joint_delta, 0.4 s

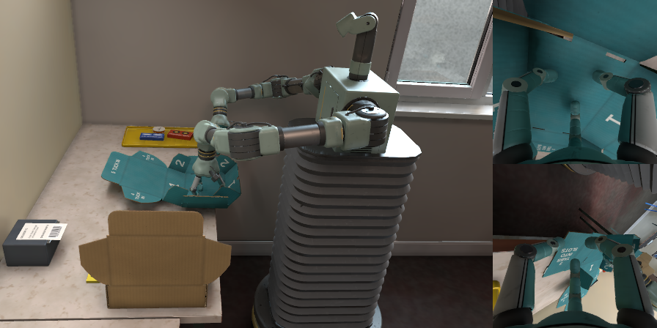R joints 37 64 -46 91 -97 87 77, 441 -322 817, 2 64 -77, 1 77 64, 38, tips 0 -27 147, 24 13 147, -23 14 146. L joints 84 11 -106 84 -120 86 99, 503 3 796, 1 -1 -100, 66 75 0, 63, tips 0 39 145, 34 -18 144, -36 -20 145. Torso joints 339. Base. Camera 547 1366 1627, -12 -88 -46, -99 9 8

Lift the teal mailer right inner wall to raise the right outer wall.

R477464498508477465537499t500501499i500500500m500500500 L489500495493497494500511t500506502i505496502m497497501 T499 B500500500
